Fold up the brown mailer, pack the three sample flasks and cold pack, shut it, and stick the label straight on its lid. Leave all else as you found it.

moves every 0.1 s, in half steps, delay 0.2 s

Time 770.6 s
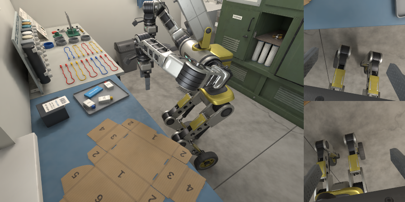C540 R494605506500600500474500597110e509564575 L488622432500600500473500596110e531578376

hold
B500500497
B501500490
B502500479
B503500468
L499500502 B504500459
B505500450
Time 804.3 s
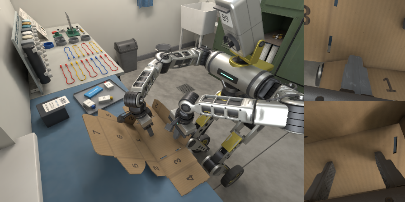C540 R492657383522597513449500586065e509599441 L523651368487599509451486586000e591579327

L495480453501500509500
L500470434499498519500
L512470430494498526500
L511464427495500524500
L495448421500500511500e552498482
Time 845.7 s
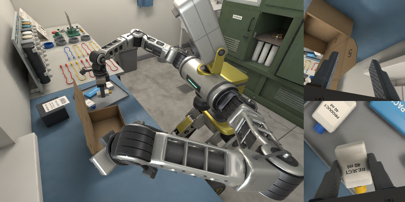C540 R427645439492600497470500595042e475587498 L465606318452577541436501423050e560585294

R519434402e486460426
R533466384500496500500e486468415 L500500500
R541486374500496500500e487480407
R541496372500496500500e491488402
R541498372
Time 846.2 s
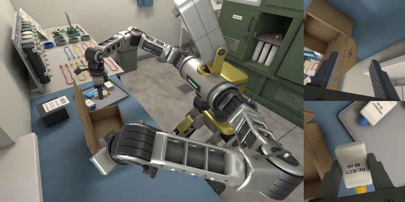C540 R432633416492600498466500594042e472580483 L465606318452577541436501423050e560585294

R543498373497496501500
R544498371
R543502373500498500500
R540514376500496500500
R536532385
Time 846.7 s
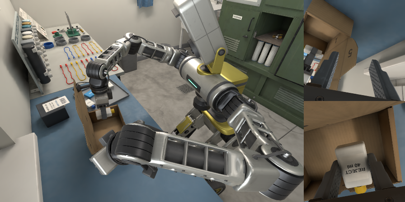C540 R444632381492600497464500593042e472579455 L465606318452577541436501423050e560585294

R523570419
R509600456e505548459
R500598485e494542487
R499572497e491532494
R500538500
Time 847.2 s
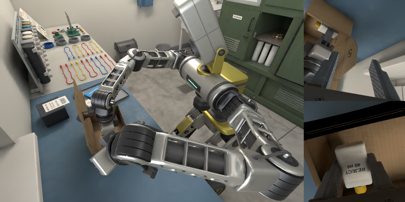C540 R451649359492600497462500593042e478589430 L465606318452577541436501423050e560585294

R499514502
hold
hold
R498500499500500500510
R498500499500500500508
hold
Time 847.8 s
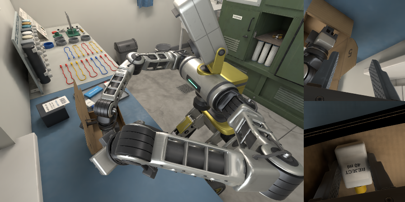C540 R451656359492600497462500593042e477593430 L465606318452577541436501423050e560585294

hold
hold
hold
R502456507
R502410518
R497386531500504500500
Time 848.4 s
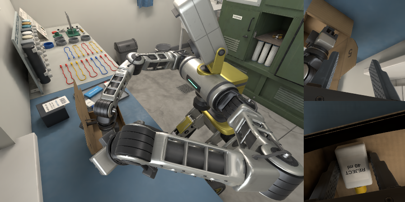C540 R451656359492600497462500592050e477593430 L465606318452577541436501423050e560585294

R493392546500510500503
R478428579500524500500
R464470608500536500500e479464597
R456496623501540498500
R458502623501542498500
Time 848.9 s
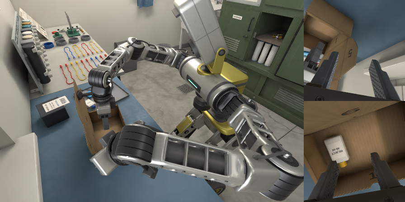C540 R448631374491600497474500597053e476580441 L465606318452577542436501423050e560585294

R457506625501544498500
R457506625500544500504
R456506623502542501500e505498590
R458506623502542501500e510498583
R462508625501542498500e513506582
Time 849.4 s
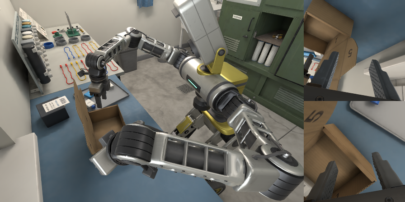C540 R436632408491600501514501599057e472577470 L465606318452577542436501423050e560585294

R468512627501542498500e517512584
R481520626500542500500e521516583
R492524626502540501500e528520586
R497530628502538501500e532526583
R498530626500538500500e537530581
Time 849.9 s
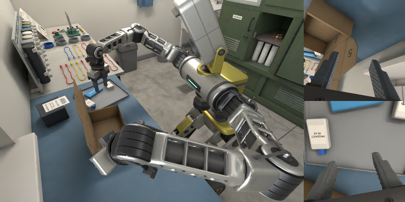C540 R428636442492600504552501586057e476579494 L465606318452577542436501423050e560585294

R500530616500536500500
R499524601500530500500
R500514560501518498500e517528533 L500500500
R501504520
R500500500
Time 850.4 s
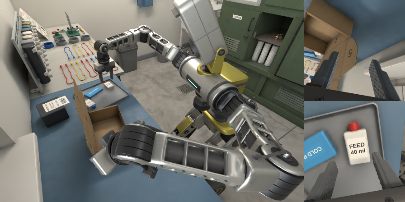C540 R427643472494600506576501565057e485587514 L465606318452577542436501423050e560585294

R500500500502500501500
R500500500
hold
hold
hold
R497530503500502500496
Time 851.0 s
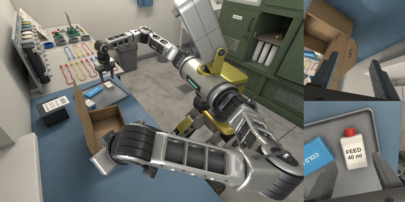C540 R427643473495600507577500564057e486589516 L465606318452577541436501423050e560585294

R493560506500504500500
R493564506
R497546503
R499524502
R499508502500500500486
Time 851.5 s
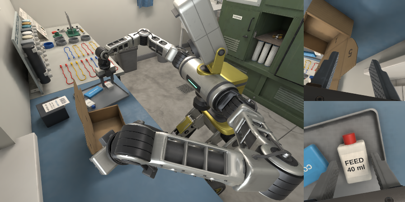C540 R426654474495600507578500563053e485592516 L465606318452577541436501423050e560585294

R500502500
R500498500
R500492500
R500480500499500502495
R500456500
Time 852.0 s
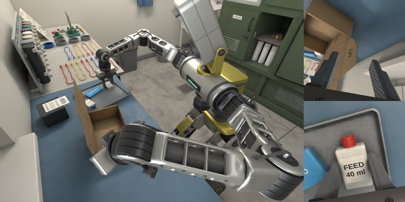C540 R426656474495600507578500563042e485593516 L465606318452577541436501423050e560585294

R500438500
R501454498
R500484500501500498500
hold
hold
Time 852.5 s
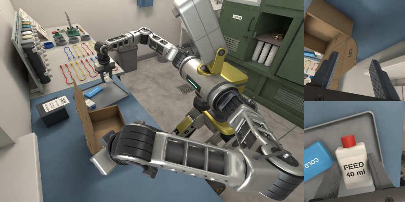C540 R426645474494600507578500563042e486591516 L465606318452577541436501423050e560585294

R503486449500484500500e486480475
R503472398500464500500e469466447
R503462372500456500500
R503464372500454500500
R505464371499454502500
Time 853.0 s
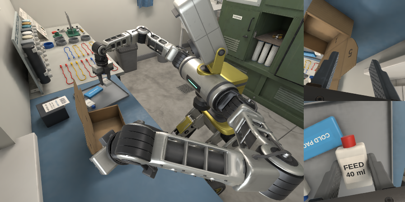C540 R426641460494600506566500575042e482587510 L465606318452577541436501423050e560585294

R509466368499452502500
R521476371498452499500e476478413
R533486371498450499500e483480416
R541492372499450502500
R547496374500450500500
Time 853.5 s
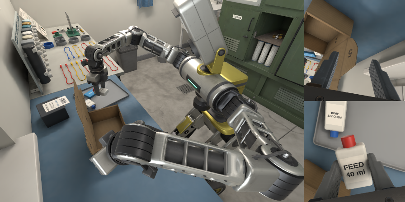C540 R430633425492600503527500596042e473580487 L465606318452577541436501423050e560585294

R549498375500448500500
R549500375498448499500
R546512378498452499500e503508405
R540532387500458500500e508516409
R524570421499472502500e500534435
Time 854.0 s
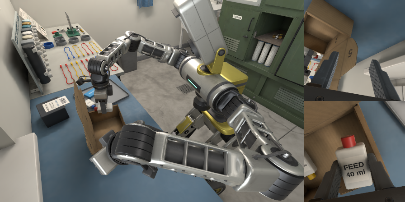C540 R443633390492600498478500598042e471579463 L465606318452577541436501423050e560585294

R510600459e492546467
R501596486498498499500
R500572496
R500538500
R500512500
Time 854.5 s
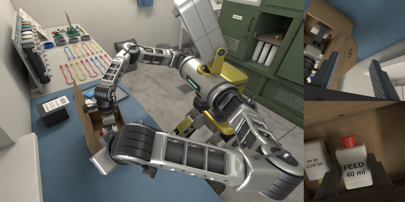C540 R448653375492600497462500592042e470588447 L465606318452577541436501423050e560585294

hold
hold
R499500502500500500510
R500500500500500500508
R500500500
hold
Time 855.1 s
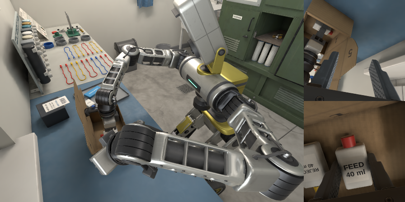C540 R448656375492600496462500593051e470591447 L465606318452577541436501423050e560585294

hold
hold
R502458507
R500414515
R501390526500506500500
R497394542500516500509
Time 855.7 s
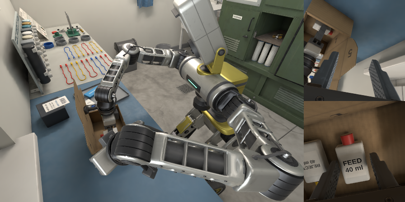C540 R448650376492600496462500593050e470589448 L465606318452577541436501423050e560585294

R488426570500540500500
R479464597499564497516e503468581
R475492608500576496500e504480589
R477500609500578496508e506490588
R477504609499578497500e509496587
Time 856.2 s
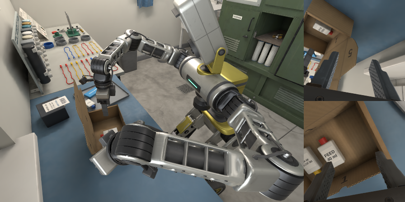C540 R445631395492600498497501600067e472577462 L465606318452577542436501423050e560585294

R476504611499578497508e513500587
R474506610499578497500e516502579
R475506608500576496509e520506575
R477504607499576497500e522508571
R476504606499578497507e523510567
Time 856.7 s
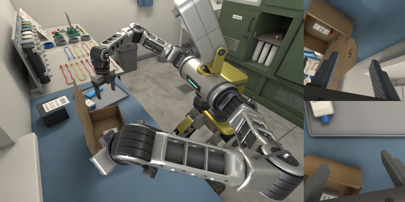C540 R438632424495600502565502576092e474576485 L465606318452577542436501423050e560585294

R471506596499578497500e520510553
R466510575499578497500e512510530
R454518525499578497500e490508487
R439524474498576499500e469504443
R427530435498576499500e457506406
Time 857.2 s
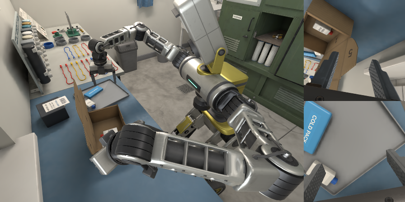C540 R430634449499600502599500512099e480579501 L465606318452577541436501423050e560585294

R423532416497574501500
R427532413499568502500
R437528424499560502500
R463518453497536501500
hold
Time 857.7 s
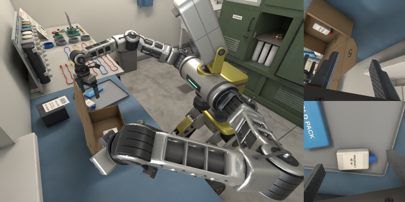C540 R411642430501600501585500447099e470583476 L465606318452577541436501423050e560585294

hold
hold
hold
hold
R507530505500504500496
R511558511502506501500
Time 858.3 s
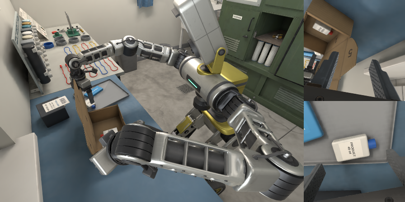C540 R408643427500600500579500438099e468587467 L465606318452577541436501423050e560585294

R509564510
R503548503
R501526498
R500508500500500500480
hold
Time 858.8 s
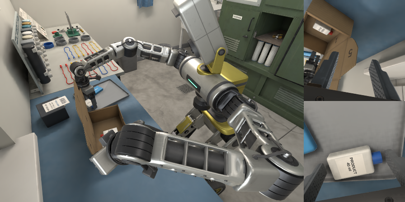C540 R409655428500600500577500436095e467590471 L465606318452577541436501423050e560585294

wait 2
R500498500500500500494
R500490500
R500478500
R500456500
R500440500
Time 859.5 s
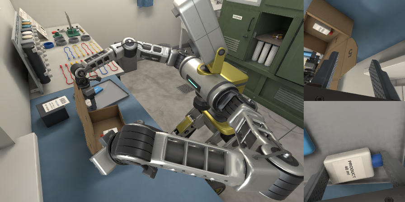C540 R409655428500600500577500436080e467590471 L465606318452577541436501423050e560585294

R501456498
hold
R500500500
hold
R505496504498498499500
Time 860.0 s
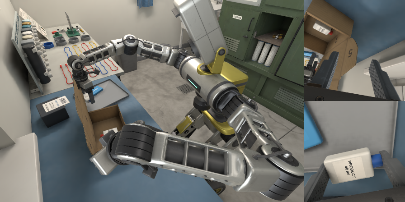C540 R409646428500600500577500436080e468587470 L465606318452577541436501423050e560585294

R533482526498484499500
R565462549500468500500e531454592
R586450560500456500500
R592448551500450500500
R579460496501446498500
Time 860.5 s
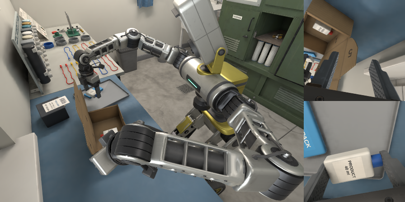C540 R419640435499600500586500450080e471582481 L465606318452577542436501423050e560585294

R559476431501444498500
R542490388503446499500e485484430
R533496378500450500500e481486411
R527498375500452500500
R525500375500454500500
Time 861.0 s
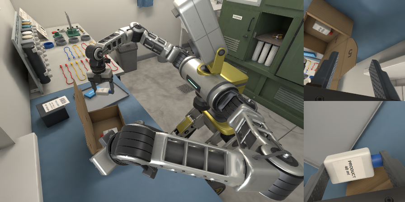C540 R436633423500600500600500497080e475575486 L465606318452577541436501423050e560585294

R524516383500458500500
R519536396497462501500
R508570435497474501500
R498598478e486540480
R493594502
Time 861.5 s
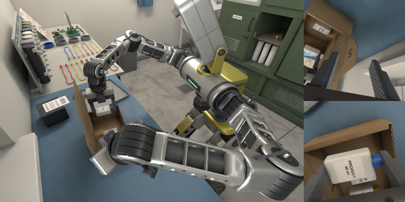C540 R442638392500600500593500536080e472578460 L465606318452577541436501423050e560585294

R497570503
R499538502500500500500
hold
hold
hold
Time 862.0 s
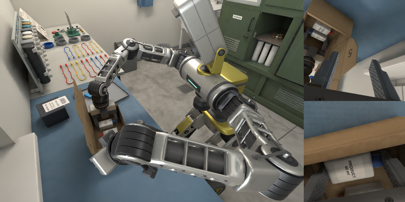C540 R441657391500600500592500538080e469587457 L465606318452577541436501423050e560585294

hold
R500500500500500500510
R500500500500500500508
hold
hold
hold
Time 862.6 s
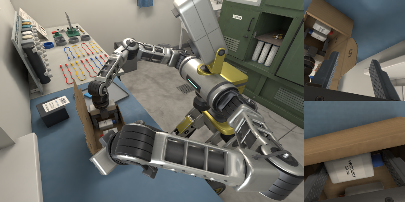C540 R441656391500600500592500538088e469587457 L465606318452577541436501423050e560585294

hold
R505458498
R510412497
R509388504500504500500
R503392520502510501497
R489426560503524499500e514460546
R474468599503538499495e509474576
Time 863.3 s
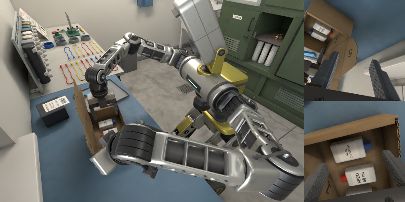C540 R443638392500600500593500536088e471580458 L465606318452577541436501423050e560585294

R466496620504544500500
R465506622504546500500
R465508622504546500500
R462510618504544500496
R450516611506544500500e508510550
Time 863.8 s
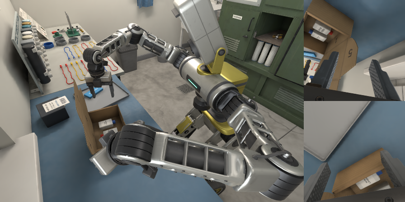C540 R435632420500600503600500500082e474574477 L465606318452577542436501423050e560585294

R435524601504542500500e500516528
R419530586505540498500
R409538574505536498500
R411538562504532500500
R422532551502528501500
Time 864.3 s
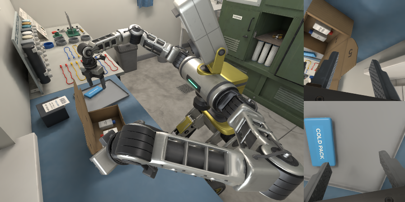C540 R418638447503600506592499461078e474579489 L465606318452577541436501423050e560585294

R454518529502516501500
R484508507
R499500497
hold
hold
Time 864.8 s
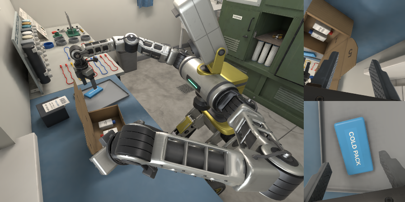C540 R405643456505600507584500446078e469588480 L465606318452577541436501423050e560585294

hold
R498500499
R499500497
R499500497
hold
hold
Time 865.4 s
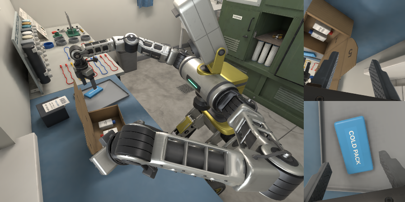C540 R405643456505600507584500446078e469588480 L465606318452577541436501423050e560585294

R508530507500502500495
R516558515e502522539
R511562515
R503548508
R502526501
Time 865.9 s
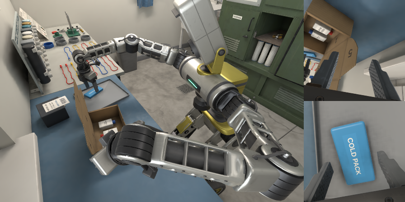C540 R406651458505600507584500446073e469590484 L465606318452577541436501423050e560585294

R502510501500502500479
hold
R500498500
R500490500
R500478500500498500495
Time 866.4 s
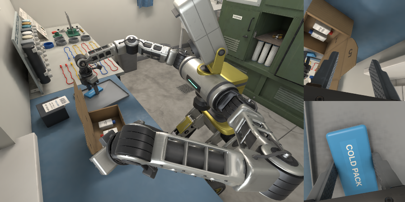C540 R407656458505600507583500445056e469593486 L465606318452577541436501423050e560585294

R500454500
R500440500
R500456500
R500484500
hold
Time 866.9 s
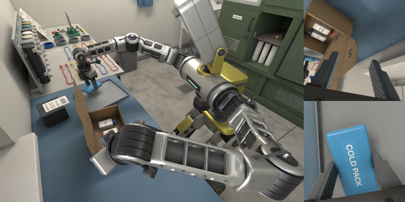C540 R407646458505600507584500446056e470589485 L465606318452577541436501423050e560585294

hold
R540478481500484500500
R578458460500468500500
R598446448499462502500
R597452439500460500500
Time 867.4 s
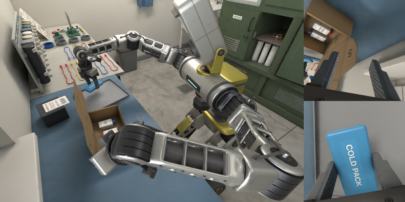C540 R412643456504600508588500453056e471587487 L465606318452577541436501423050e560585294

R581464418501458498500e512466492
R562476397501460498500e496472455
R546488383501464498500e486480432
R535496376498466499500e483488418
R530498374498468499500e484494408
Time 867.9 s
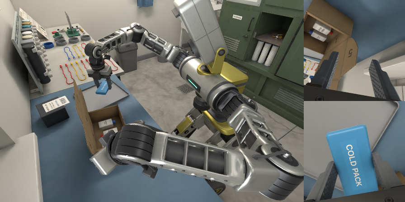C540 R434633434501600509599501488056e475577490 L465606318452577541436501423050e560585294

R529498376500468500500e489498401
R529498376500468500500e497500398
R531500377500468500500
R531504377498468499500
R527514382497470501500
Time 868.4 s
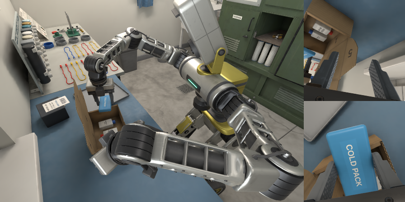C540 R442632400499600509598500519056e472576464 L465606318452577541436501423050e560585294

R519546408499478502500
R510578442499488502500
R502582473
R499566491
R498536499
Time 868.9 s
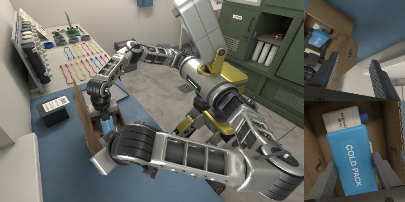C540 R448644376497600508592500538056e475583440 L465606318452577541436501423050e560585294

hold
R499498502
hold
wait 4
R501500503
hold
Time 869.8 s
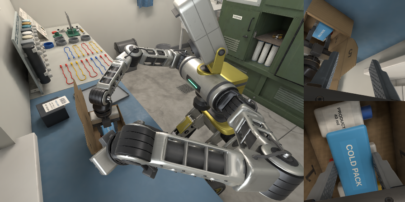C540 R448651375496600508593501538056e473588439 L465606318452577541436501423050e560585294

hold
hold
R498500499500500500510
R500500500500500500508
hold
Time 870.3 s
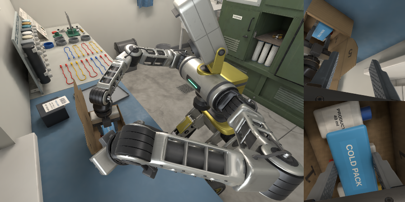C540 R448651376496600508593501538056e473588440 L465606318452577541436501423050e560585294

hold
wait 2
R501456509
R501412520498500499497e509450521
R502394539493504497500
R502404561486508497495
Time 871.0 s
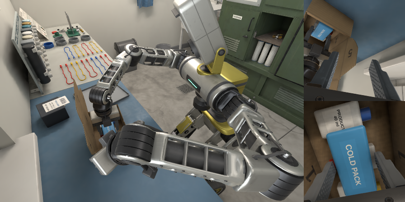C540 R448648376496600508593501538064e473586440 L465606318452577541436501423050e560585294

R498426587474516494500
R494448603464520492495
R484458607458522492500
R469456602456524491500
R440450582456526491500
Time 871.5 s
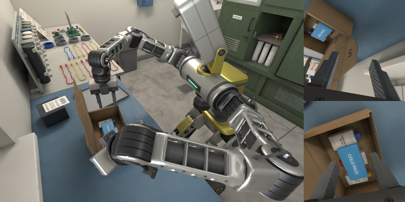C540 R447625395500599489596504527051e473575469 L465606318452577542436501423050e560585294

R413448563454526491500e513530572 L495502502
R397450548454526491500e505528541 L470508516
R395456538456526491500e495528517 L444516534
R413496502470518495500e484526487 L439532541
R441530468484508498500 L449544536502500501500
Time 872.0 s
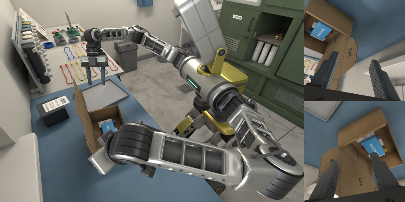C540 R429611415500586448600502503051e476583496 L462606320451577541436501423050e558585295

R473530466 L471532519502500501500
R492512486500502500500 L491510507
hold
hold
hold
